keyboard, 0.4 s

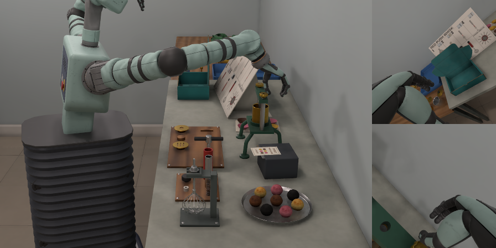R 301 602 1712, 0 100 0, 100 0 -3, 30, tips 17 24 103, 18 66 105, 3 67 106. L -249 437 2392, 0 100 0, -96 0 -28, 81, tips 13 10 103, 18 -89 104, 3 -90 105. Base. Camera 827, 0 39 92, 100 1 0

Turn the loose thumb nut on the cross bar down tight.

R> a8 s10 z16 thumb -4 -10 0 L> s1
